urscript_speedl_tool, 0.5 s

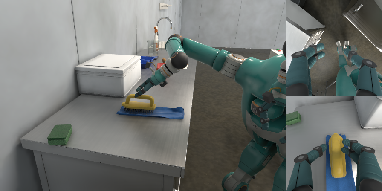R -19 364 892, -73 67 11, 21 7 98, 38, tips 0 -28 145, 12 29 146, -12 26 146. L 376 325 509, -1 100 -1, -35 0 94, 50, tips 0 34 145, 12 -33 147, -12 -32 146. Camera 462, 0 39 92, 100 0 0

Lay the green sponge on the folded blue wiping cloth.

speedl(in_tool([0.101, -0.117, 0.018, 0.17, 0.11, -0.13]), a=5) # right
rq_move(30) # right
set_thumb([0.000, -0.054, 0.002]) # right
set_index([0.000, 0.054, 0.001]) # right
set_middle([0.000, 0.051, 0.001]) # right
speedl(in_tool([0.000, 0.000, 0.000, 0.00, 0.00, 0.00]), a=5) # left
rq_move(155) # left
set_thumb([0.000, 0.000, 0.000]) # left
set_index([0.000, 0.000, 0.000]) # left
set_middle([0.000, 0.000, 0.000]) # left
